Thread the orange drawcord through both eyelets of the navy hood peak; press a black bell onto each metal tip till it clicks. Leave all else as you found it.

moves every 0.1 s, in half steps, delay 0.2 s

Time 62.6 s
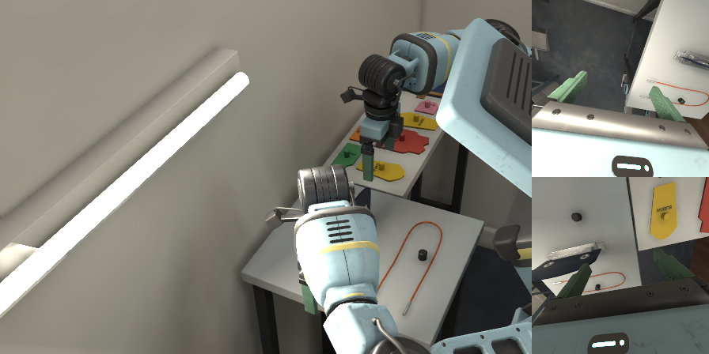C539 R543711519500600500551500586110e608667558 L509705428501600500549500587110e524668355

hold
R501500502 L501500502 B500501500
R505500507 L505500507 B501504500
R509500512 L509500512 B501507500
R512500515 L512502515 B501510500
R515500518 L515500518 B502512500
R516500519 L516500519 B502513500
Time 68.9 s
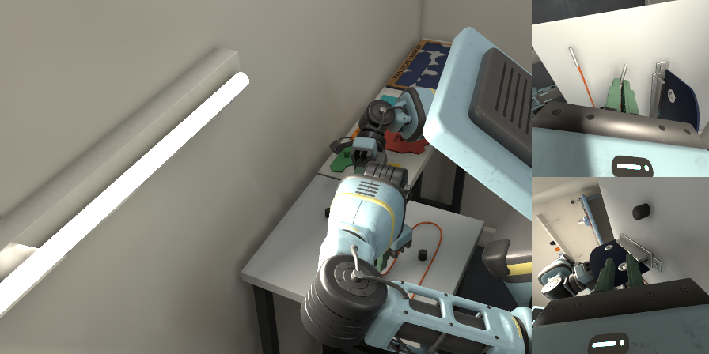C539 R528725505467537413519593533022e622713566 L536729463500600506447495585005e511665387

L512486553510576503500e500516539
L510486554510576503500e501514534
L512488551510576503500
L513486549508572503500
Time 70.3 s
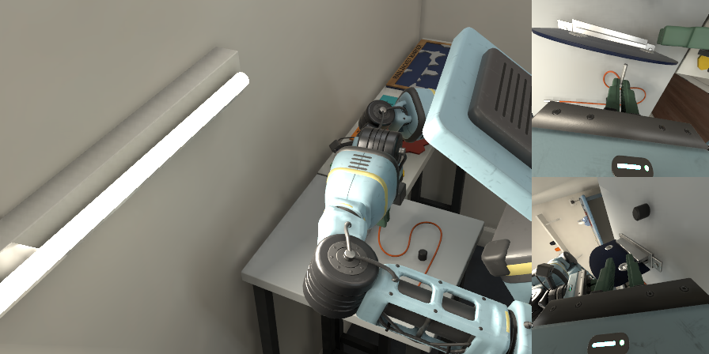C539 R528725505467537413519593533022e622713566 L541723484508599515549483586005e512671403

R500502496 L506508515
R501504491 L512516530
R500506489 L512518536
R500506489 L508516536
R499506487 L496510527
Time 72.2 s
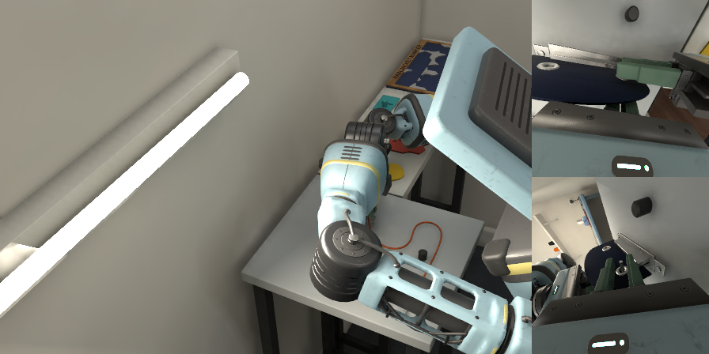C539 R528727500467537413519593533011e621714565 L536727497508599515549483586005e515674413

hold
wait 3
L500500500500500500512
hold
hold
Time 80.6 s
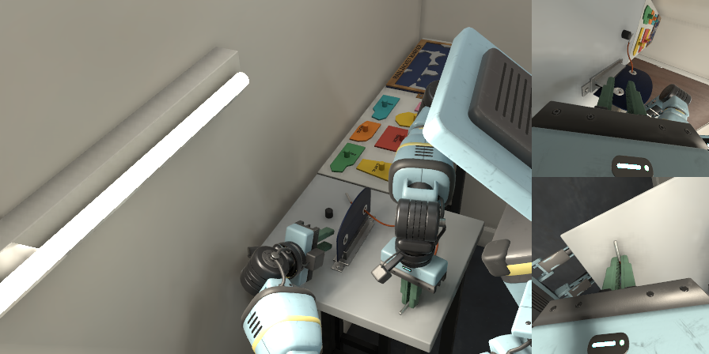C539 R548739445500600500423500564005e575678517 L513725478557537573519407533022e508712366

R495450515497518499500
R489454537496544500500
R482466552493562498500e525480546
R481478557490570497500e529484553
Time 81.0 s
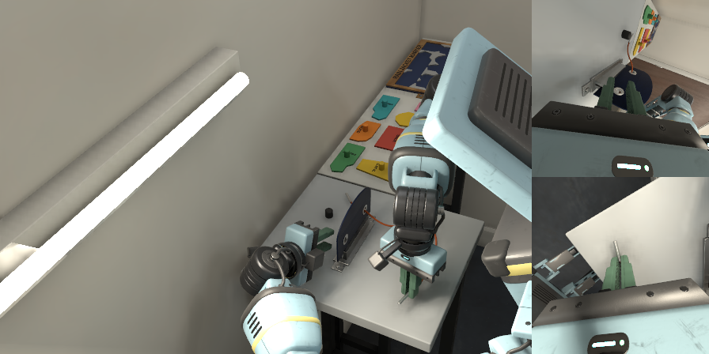C539 R547731449500600498435501576006e577674520 L513725478557537573519407533022e509712366

R480484557490572497500
R480486557491570499500
R480484557491570499500
R480486557491570499500
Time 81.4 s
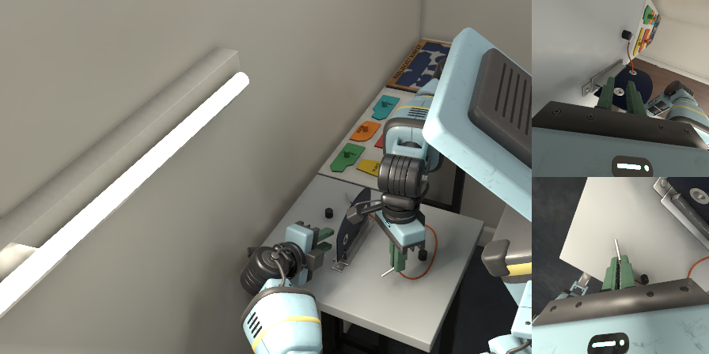C539 R543727462499600491482509598005e584672532 L513725478557537573519407533022e508712366

R480486557491568499500e532488539
R480488553493564498500e530488533
R485490543493552498500e525490527
R490492530496536500500
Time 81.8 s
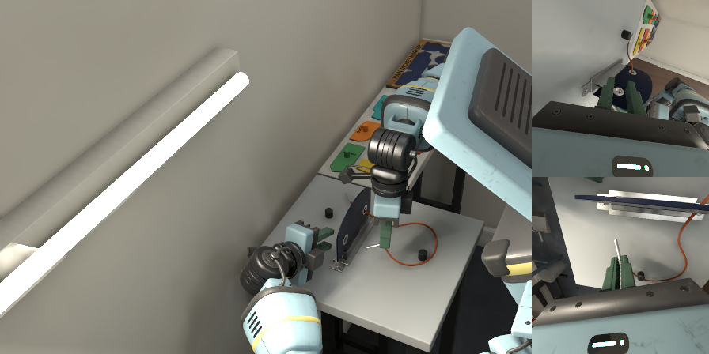C539 R538724474494599486532515593005e591670541 L513725478557537573519407533022e509712366

R494494517498520501500
R496500506500508500500
hold
R500500500
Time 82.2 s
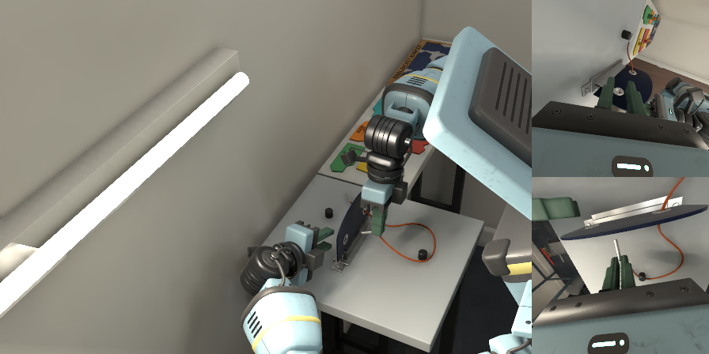C539 R537723478491598485549517585005e593669543 L513725478557537573519407533022e509712366

hold
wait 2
R490506487 L505500502
R481512473 L510502505
R475516469 L512504504
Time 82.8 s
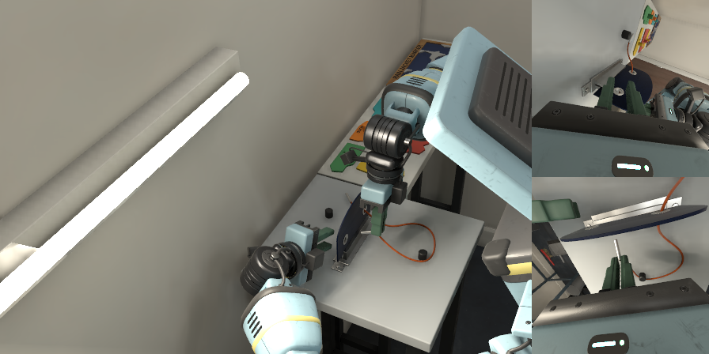C539 R537723478491599485549517586005e592669542 L513725478557537573519407533022e509712366

R473514474 L512502504
R472508489 L513502506
R474502504 L513502506
R475502512 L513502506
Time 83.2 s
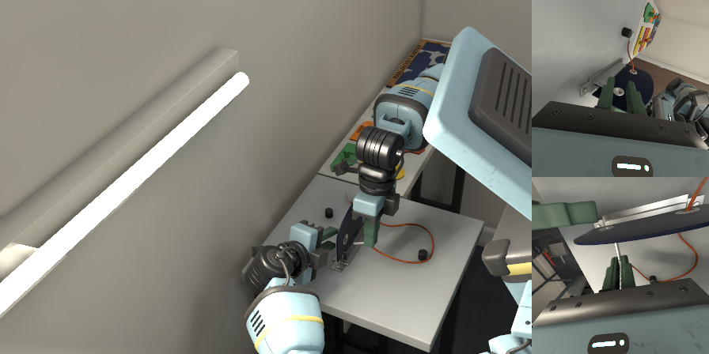C539 R530726472491599486549517586005e587671537 L516725479557537573519407533022e509712367

R475500514 L510502505
R475500514
R475502514 L499502503
R487502510
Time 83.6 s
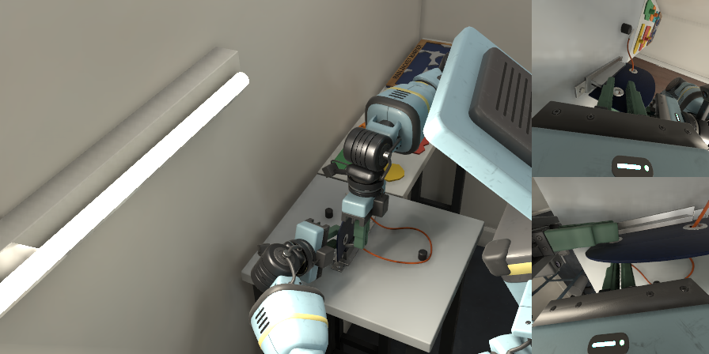C539 R526726474492599485549517586005e586672535 L518726480557537573519407533022e509712367

hold
L498500501500500500478
R496508501
hold
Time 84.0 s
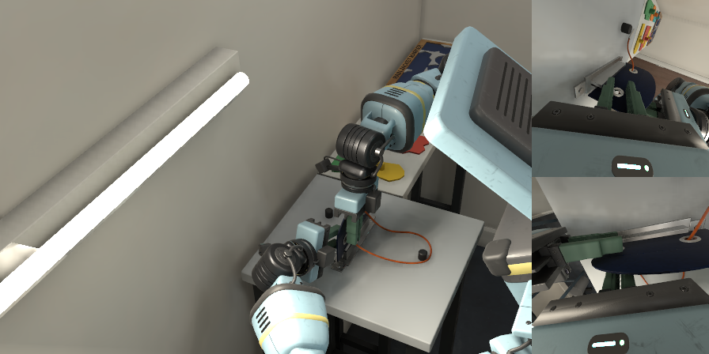C539 R524725476491598485549517586005e586672535 L518726480557537573519407533022e509712367

hold
hold
hold
R509504494504500499500 L498502501500500500522
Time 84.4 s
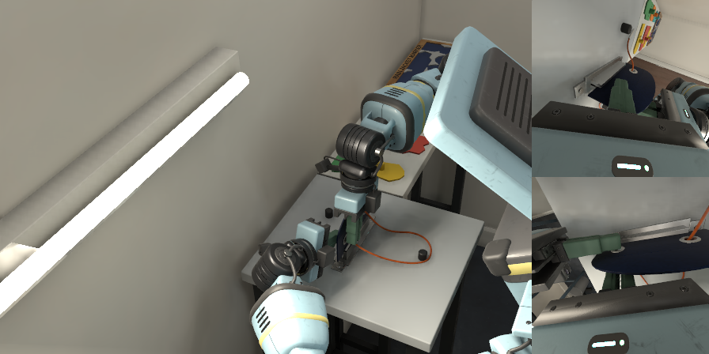C539 R524725476491599485549517586005e586672535 L518726480557537573519407533000e509712367

R521504487509500494500
R531506481512500493500
R531510481512500493500
R528520483512500493500e491486478
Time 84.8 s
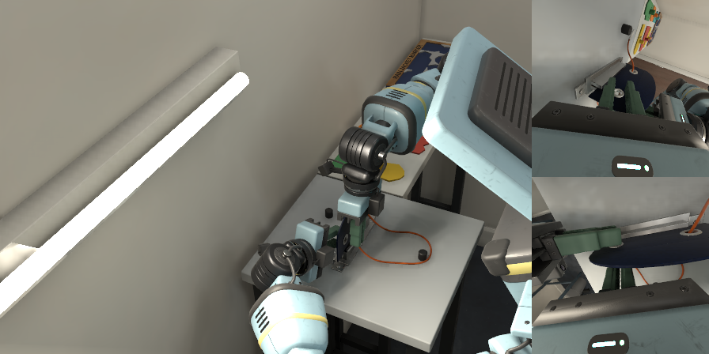C539 R529726473495600492549510586005e585671533 L518726480557537573519407533022e509712367

R525528482514500492500 L500500500
R523526482510500494500
R523520482505500496500
R522516485
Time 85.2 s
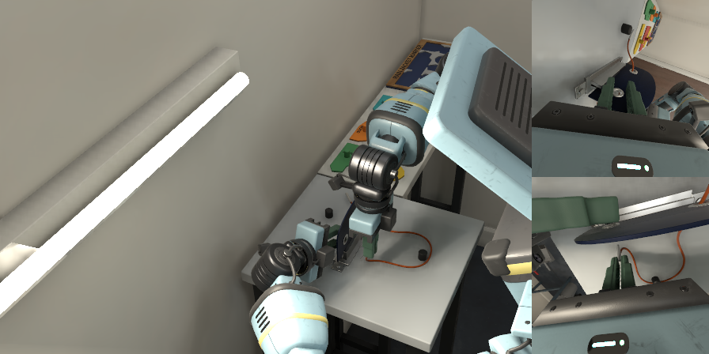C539 R533731469499600500549501587005e582669528 L518726480557537573519407533022e509712367

R520514486
R518516486
R515518490
R513520490
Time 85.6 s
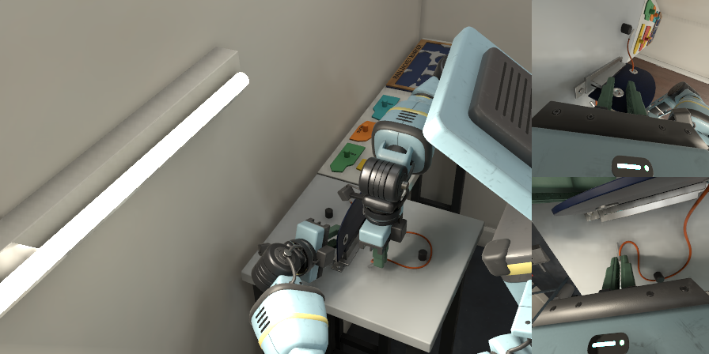C539 R538735466500600500550500587005e582670528 L518726480557537573519407533022e509712367

R513522490
R512520493
R510518494
R507512495
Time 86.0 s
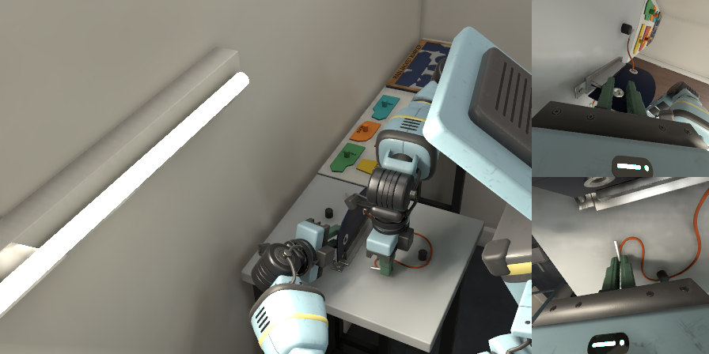C539 R540738464500600500550500587005e581671528 L518726480557537573519407533022e509712367

R504506499500500500511
hold
R502506499499500498500
hold
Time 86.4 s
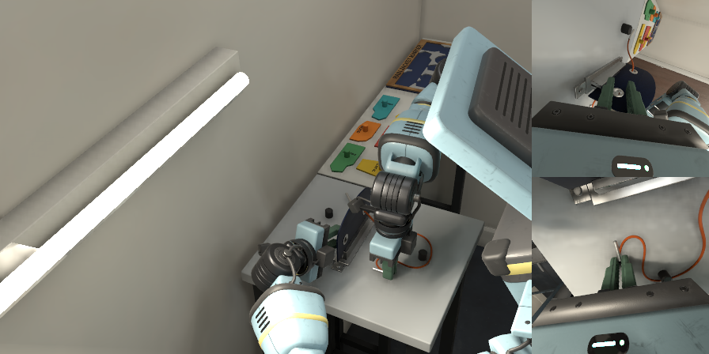C539 R541739464499600500550500587016e582671528 L518726480557537573519407533022e509712367

R499504498
hold
hold
R497502499
R497502497500500500485
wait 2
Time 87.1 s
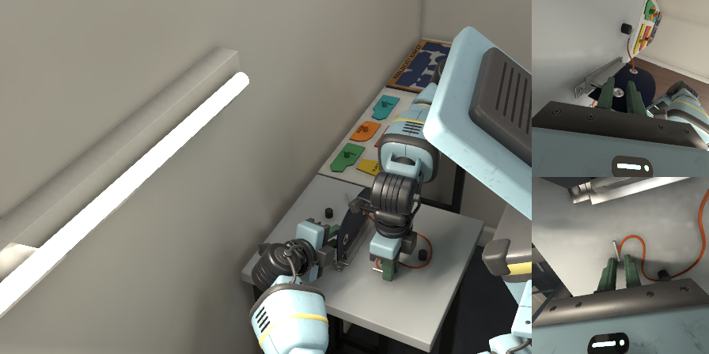C539 R541739464500600500550500587006e581672528 L518726480557537573519407533022e509712367

hold
R497498503
R491480506
R485458510498500501500
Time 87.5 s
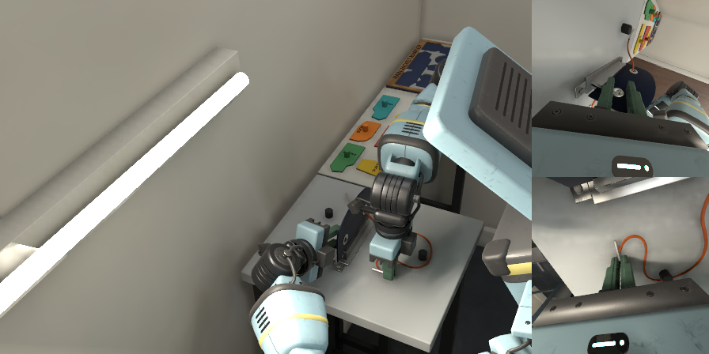C539 R541739464500600500550500587005e581672528 L518726480557537573519407533022e509712367

R472446522488500507500
R461448532479500513500
R465462531480500510500e527500541
R476476520486500508500
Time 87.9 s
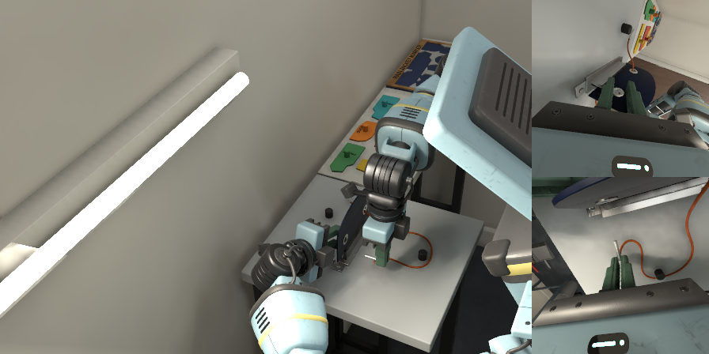C539 R534728469494599490549512586005e585670533 L518726480557537573519407533022e509712367

R488488509493500505500
hold
hold
hold
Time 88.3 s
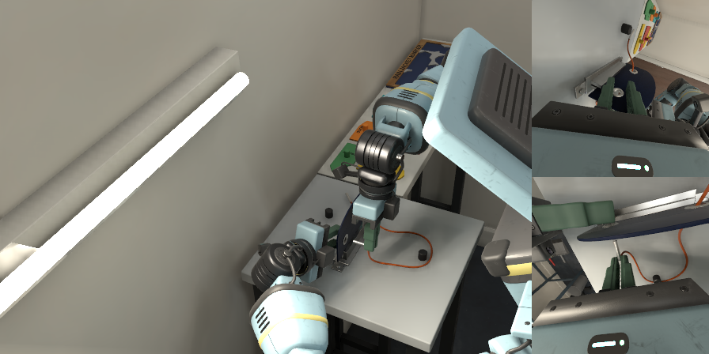C539 R532726471492599485549517586005e587670537 L518726480557537573519407533022e509712367

R500500500
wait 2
R488500507 L499502498
R475500512
R472502515 L499502498
R474500515
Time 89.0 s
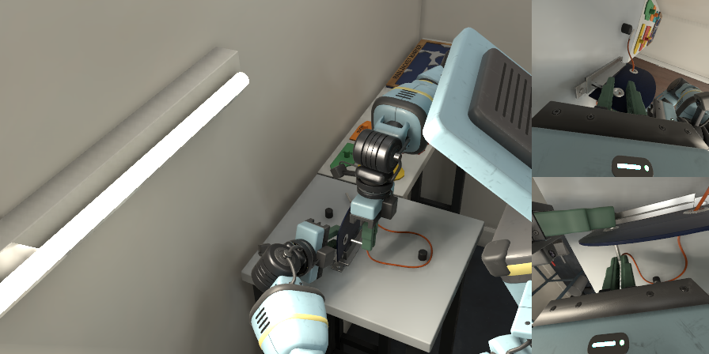C539 R529726473492599485549517586005e587671536 L518726480557537573519407533022e509713367

R475500514
R477500513
R487502510
hold
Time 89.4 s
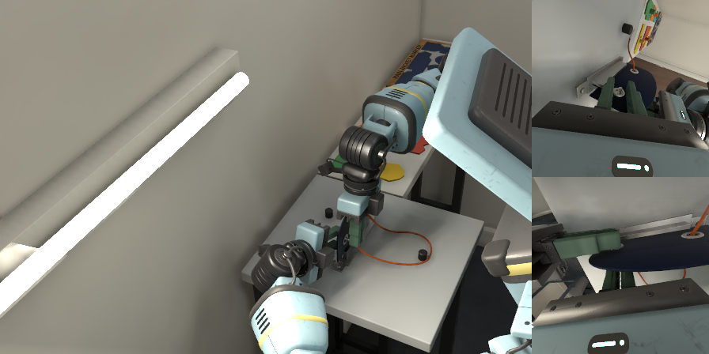C539 R524726476492599486549517586005e585672535 L518726480557537573519407533022e509713367

hold
L500500500500500500478
R500498500498500501500
hold
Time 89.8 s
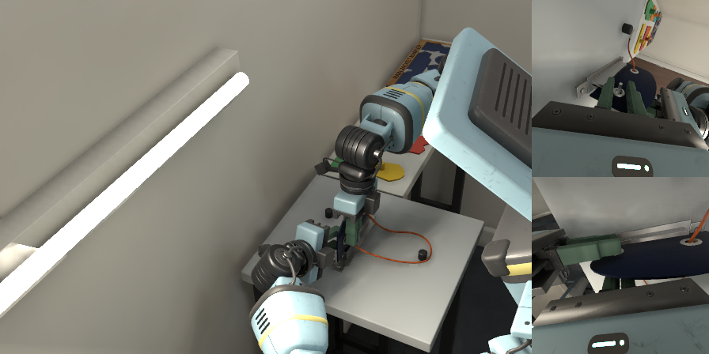C539 R524726476492599486549517586005e585673535 L518726480557537573519407533017e509713367

hold
hold
L500502500
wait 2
R500500500500500500512
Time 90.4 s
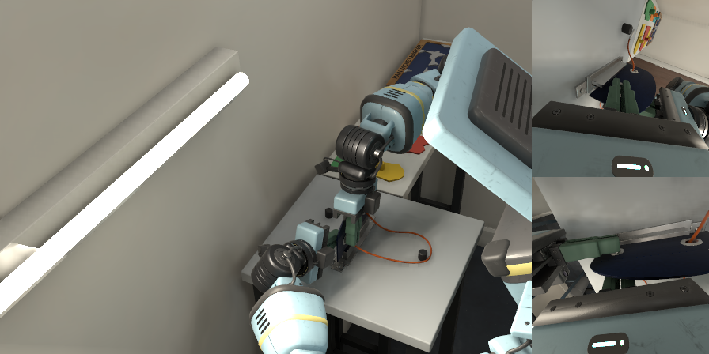C539 R524726476491598485549518586005e586673535 L518726480557537573518407533005e509713367

hold
R500498500
hold
R510492498 L491498506
R528476495 L474498517e495492521
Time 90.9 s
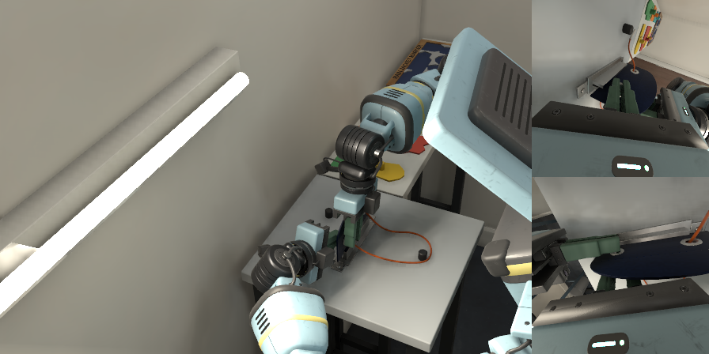C539 R524726476491598485549518585017e586673535 L518726480557537573519407533005e509713367

R537450496502496499523 L461502522493496503500
R535422497504492499500 L455506518480492508500
R518408512506486498500e516450492 L457510511464486516500
R490414540507480497500 L462512502449480522500
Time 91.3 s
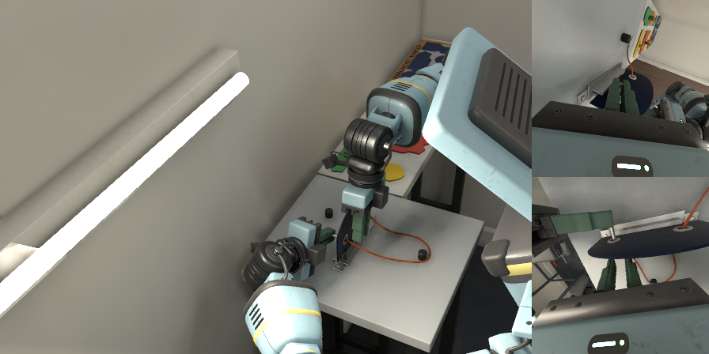C539 R529718475492599486547517587028e589667537 L511727483556541572519409537005e507709372

R469438568507478497500 L463514498441474525500
R456470590507480497500 L458514493440472528500
R450494601507482497500 L460512492438474529500
R447506605508482499500 L461510489437474527500e510418574
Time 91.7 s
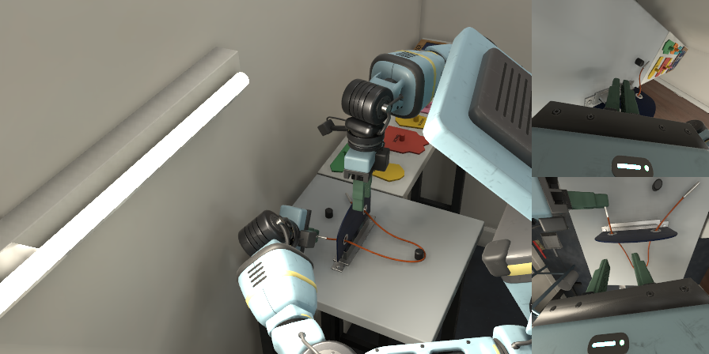C539 R527702486495599490535511593040e590662536 L503730483536574557524434571005e506692380

R454530591508480499500 L463508489441474525500
R464564572510478498500 L465506488443476525500
R475588546510478498500 L472512489452480521500
R489594521508482499500e494538511 L480518493467486515500
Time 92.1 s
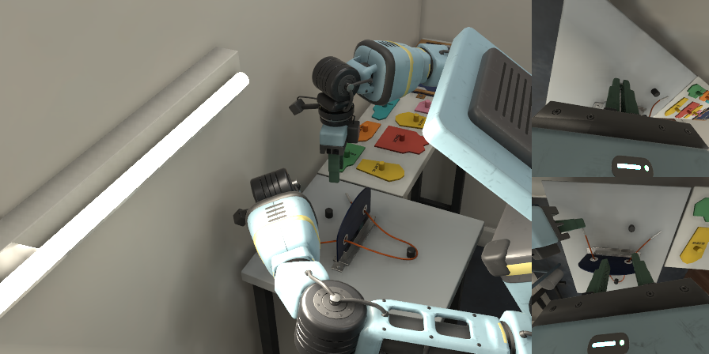C539 R516709508499600496519505598040e587668536 L494732480508598517515482597005e509678397

R500584504506488500500e495530510 L490522495482492509500
R502564499 L497524497491496504500
R500548500502496499500 L500528500
R498536501500498500500 L501526502
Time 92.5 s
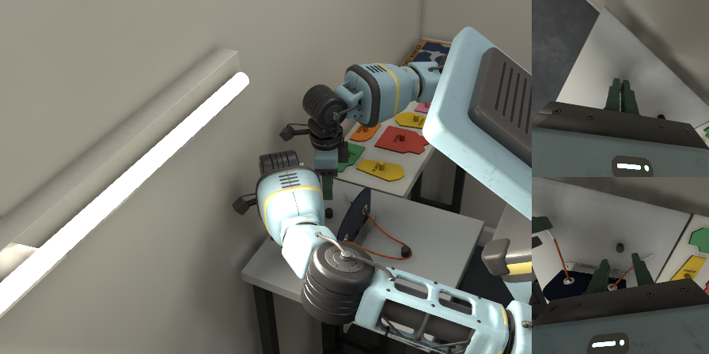C539 R515725511500600500509500600040e586676538 L491736479500600501508499600005e511677405

R499526498 L500520500
hold
L500506500500500500519
hold
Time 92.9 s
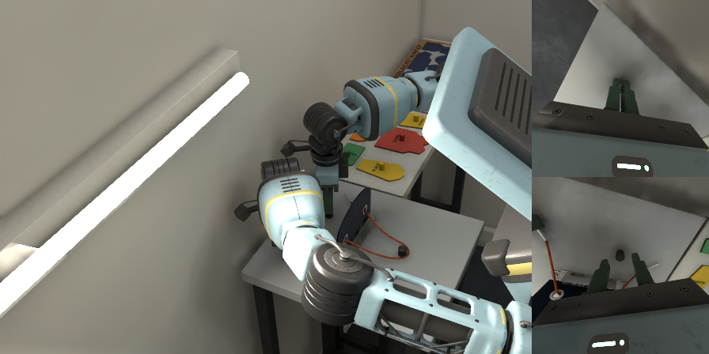C539 R515732511500600500508500600040e586679538 L490740479500600500508500600005e511678406

hold
hold
L501506504
hold
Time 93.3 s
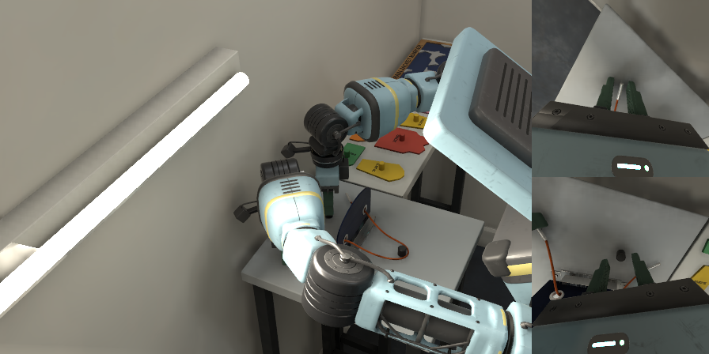C539 R515732511500600500508500600040e586678538 L490740479500600500508500600023e511678406

hold
hold
hold
R499502503
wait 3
R501510502500500500494 L519502503
R501520502 L535498501
R501522502 L532500500500502500500
